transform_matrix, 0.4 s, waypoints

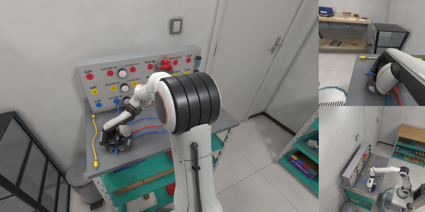R 470 141 -3, -46 18 -87, 36 93 1, 0, tips 26 50 154, 26 78 156, 9 61 97, -14 57 86, -30 57 77. Base. Head -23 38. Camera 20 122 586, 72 -31 -62, -40 -92 0
matrix: -0.814 0.358 -0.457 0.470 0.308 0.934 0.181 0.141 0.492 0.007 -0.871 -0.003; gripper: 0.000; thumb: 0.026 0.050 0.154; index: 0.026 0.078 0.156; middle: 0.009 0.061 0.097; ring: -0.014 0.057 0.086; little: -0.030 0.057 0.077
base: 0.000 0.000 0.000
head: -0.409 0.672

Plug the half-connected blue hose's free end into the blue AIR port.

matrix: -0.802 0.398 -0.445 0.473 0.343 0.917 0.203 0.146 0.488 0.010 -0.873 0.005; thumb: 0.026 0.063 0.148; index: 0.028 0.067 0.150; middle: 0.009 0.062 0.091; ring: -0.015 0.058 0.081; little: -0.030 0.058 0.073
